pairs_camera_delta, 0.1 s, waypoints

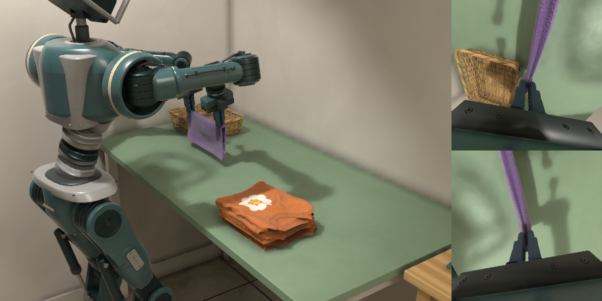R -21 -98 1949, 10 82 57, 83 -38 41, 7. L -140 -164 2129, 10 81 58, -84 38 -39, 8. Base. Camera 1579, -1 -93 -36

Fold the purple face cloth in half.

R: position x=+0 y=+0 z=+0 rotation rx=+0.0 ry=+0.0 rz=-0.1 grip=+1 | L: position x=-1 y=-1 z=+0 rotation rx=+0.3 ry=-0.6 rz=+0.4 grip=+1 | base forward=+0 left=+0 turn_left=+0.0
